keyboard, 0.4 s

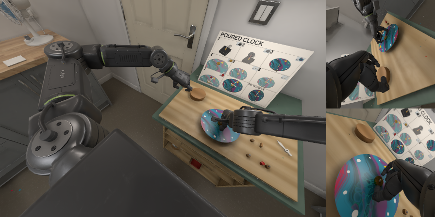R 273 456 249, 0 100 -1, 41 1 91, 21, tips 14 16 91, 14 62 92, 5 37 58, -8 34 51, -18 34 46. L 96 382 400, 19 95 26, -89 6 45, 18, tips 14 -18 90, 14 -61 91, 5 -37 62, -8 -34 55, -18 -33 50. Base. Camera 503, 0 80 59, 100 0 0

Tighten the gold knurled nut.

R> f1 q35 x1 middle 0 -1 2 ring 0 0 2 little 0 -1 1 L> x1
